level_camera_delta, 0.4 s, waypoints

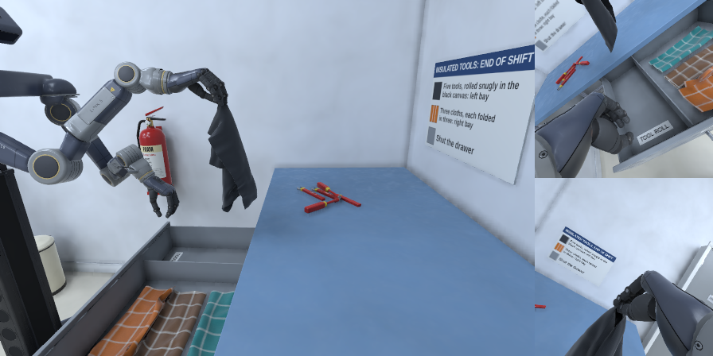R -126 25 803, 70 71 6, 71 -70 -8, 0, tips 14 43 125, 27 48 125, 4 53 127, -13 47 122, -27 49 109. L -389 413 936, -3 100 -7, -99 -3 10, 16, tips 16 -31 124, 21 -62 125, 4 -61 125, -12 -62 122, -27 -63 110. Base. Camera 1282, -1 30 95, 100 4 0

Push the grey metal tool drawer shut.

R500500500t504528488i493488494m501490495r500501500l500500500 L436530475503501509488t499495500i500508500m500507500r500508500l500508500 B500500500
